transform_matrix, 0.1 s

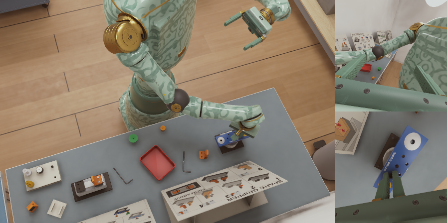R 537 -121 961, 1 -1 -100, -99 -11 -1, 8. L 326 65 1300, -37 -93 -7, -93 36 9, 110. Base. Camera 487 -726 2288, -18 35 -92, 82 56 5
right matrix: 0.109 -0.994 0.006 0.537 -0.994 -0.109 -0.006 -0.121 0.007 -0.005 -1.000 0.961; gripper: 0.008
left matrix: 0.057 -0.928 -0.368 0.326 -0.097 0.361 -0.927 0.065 0.994 0.088 -0.069 1.300; gripper: 0.110
base: 0.000 0.000 0.000

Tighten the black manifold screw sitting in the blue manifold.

right matrix: -0.362 -0.932 0.003 0.537 -0.932 0.362 -0.001 -0.120 0.000 -0.004 -1.000 0.961; gripper: 0.000
left matrix: 0.056 -0.928 -0.367 0.326 -0.097 0.361 -0.927 0.065 0.994 0.088 -0.069 1.300
